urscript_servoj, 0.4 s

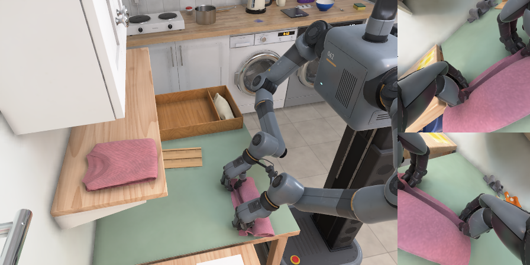R joints 35 24 -78 100 1 -79 89, 473 48 837, 1 1 -100, 100 -2 1, 3, tips 17 40 121, 25 59 123, 6 60 124, -14 43 56. L joints 59 72 -111 117 -1 -45 114, 475 209 837, 0 -2 -100, -100 2 0, 5, tips 17 -38 122, 25 -58 123, 6 -62 123, -14 -43 56. Torso joints 738. Base. Camera 686 715 1699, -10 -76 -64, -98 17 -5
servoj([0.6037, 0.4149, -1.3537, 1.7378, 0.0091, -1.3807, 1.5598]) # right
rq_move(247) # right
set_thumb([0.017, 0.040, 0.121]) # right
set_index([0.025, 0.059, 0.123]) # right
set_middle([0.006, 0.060, 0.124]) # right
set_ring([-0.014, 0.043, 0.056]) # right
servoj([1.0264, 1.2650, -1.9449, 2.0489, -0.0247, -0.7885, 1.9851]) # left
rq_move(240) # left
set_thumb([0.017, -0.038, 0.122]) # left
set_index([0.025, -0.058, 0.123]) # left
set_middle([0.006, -0.062, 0.123]) # left
set_ring([-0.014, -0.043, 0.056]) # left
set_torso([0.738])
set_base([0.000, 0.000, 0.0000])

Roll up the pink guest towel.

servoj([0.6045, 0.4292, -1.3455, 1.7561, -0.0033, -1.3788, 1.5597]) # right
rq_move(255) # right
set_thumb([0.019, 0.053, 0.116]) # right
set_index([0.025, 0.053, 0.121]) # right
set_middle([0.006, 0.053, 0.121]) # right
set_ring([-0.013, 0.043, 0.056]) # right
servoj([1.0258, 1.2776, -1.9328, 2.0638, -0.0394, -0.7958, 1.9901]) # left
rq_move(255) # left
set_thumb([0.018, -0.052, 0.117]) # left
set_index([0.025, -0.053, 0.121]) # left
set_middle([0.006, -0.054, 0.121]) # left
set_ring([-0.013, -0.043, 0.056]) # left
